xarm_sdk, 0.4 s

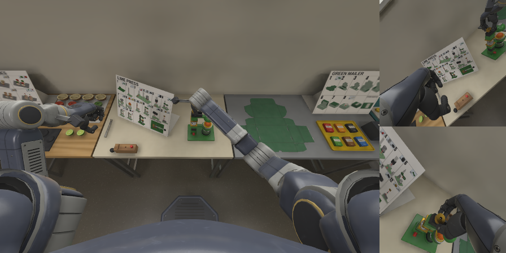R 579 -28 243, -1 1 -100, 100 -5 -1, 19, tips 13 29 124, 24 65 125, 6 61 124, -10 40 59, -21 40 53. L 401 358 383, 0 0 -100, -98 17 0, 12, tips 17 -28 106, 17 -66 108, 6 -43 74, -10 -41 66, -22 -39 60. Base. Head 0 58. Camera 101 0 847, 53 0 -85, 0 -100 0
right.set_servo_cartesian([579.5, -28.3, 243.4, -179.4, -0.4, 87.4])
right.set_gripper_position(167)
right.move_thumb(13.3, 28.9, 124.1)
right.move_index(23.7, 64.7, 125.0)
right.move_middle(5.9, 60.9, 124.2)
right.move_ring(-9.6, 40.3, 58.7)
right.move_little(-21.2, 40.0, 52.7)
left.set_servo_cartesian([400.7, 357.5, 382.8, 179.8, -0.2, -100.0])
left.set_gripper_position(105)
left.move_thumb(17.4, -27.8, 106.2)
left.move_index(17.3, -65.9, 108.1)
left.move_middle(6.1, -43.5, 73.8)
left.move_ring(-9.9, -40.5, 65.9)
left.move_little(-21.5, -39.0, 59.6)
base.move(0.0, 0.0, 0.0)
head.move(0.0, 57.9)

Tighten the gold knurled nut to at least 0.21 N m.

right.set_servo_cartesian([581.1, -28.3, 244.0, -180.1, 0.0, 37.9])
right.set_gripper_position(62)
right.move_thumb(18.1, 32.6, 123.4)
right.move_index(23.4, 62.6, 124.1)
right.move_middle(6.1, 63.1, 125.4)
right.move_ring(-10.4, 41.3, 56.4)
right.move_little(-21.5, 40.8, 52.5)
left.set_servo_cartesian([401.3, 358.7, 382.1, 179.8, -0.3, -100.0])
left.set_gripper_position(107)
left.move_thumb(17.4, -28.0, 106.2)
left.move_index(17.3, -66.1, 108.0)
left.move_middle(5.8, -43.7, 73.6)
left.move_little(-21.7, -39.0, 59.4)
base.move(0.1, 0.0, 0.0)
